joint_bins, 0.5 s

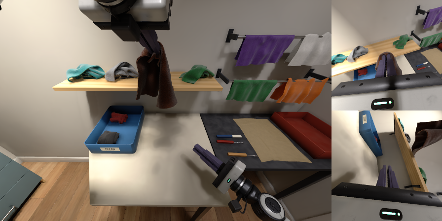R joints -25 27 -4 120 109 -23 25, 440 -139 144, 78 63 0, 24 -30 92, 7. L joints 113 24 -64 110 -115 99 69, 506 32 526, 83 -18 -53, -21 -98 0, 4. Torso joints 395. Base. Head 0 38. Camera 156 0 577, 79 0 -61, 0 -100 0

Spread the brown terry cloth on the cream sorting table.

128 128 128 128 128 128 128 17 127 130 129 132 129 128 130 5 128 128 128 128 128 128
